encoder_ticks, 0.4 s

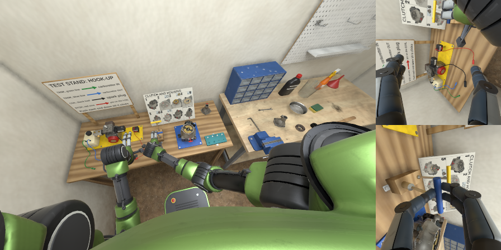R joints -49 17 64 -25 -65 57, 578 133 999, 93 -3 -36, 36 1 93, 7, tips 0 -13 145, 12 12 146, -12 12 146. L joints 4 -18 136 0 -108 0, 447 248 1147, 76 5 -64, -64 -5 -76, 126, tips 0 75 145, 12 -74 147, -12 -74 147. Torso joints 842. Base. Head -12 58. Camera 99 -13 1834, 52 -11 -85, -21 -98 0
1492,2241,2778,1767,1313,2701,7,0,-13,145,12,12,146,-12,12,146,2096,1846,3597,2049,814,2045,126,0,75,145,12,-74,147,-12,-74,147,842,0,0,2048,1912,2709

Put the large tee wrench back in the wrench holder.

1549,2321,2732,1893,1214,2587,0,0,12,133,12,-9,136,-12,-11,135,2096,1845,3598,2049,814,2045,126,0,75,145,12,-74,147,-12,-74,147,842,0,0,2048,1912,2709
